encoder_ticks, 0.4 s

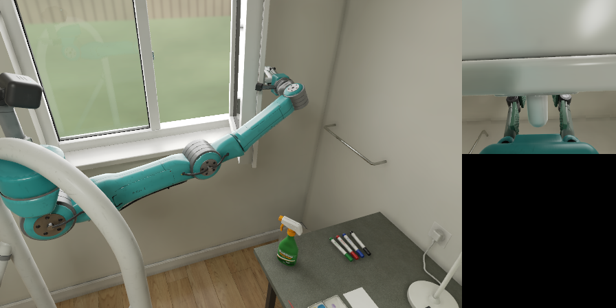R joints 35 87 30 85 -81 -152, 1137 -309 1419, 72 70 0, 0 0 100, 43. Camera -62 -677 1841, 77 33 -54, 41 -91 2
2448,3036,2395,3018,1132,316,43

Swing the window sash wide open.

2448,3031,2403,3016,1131,320,50
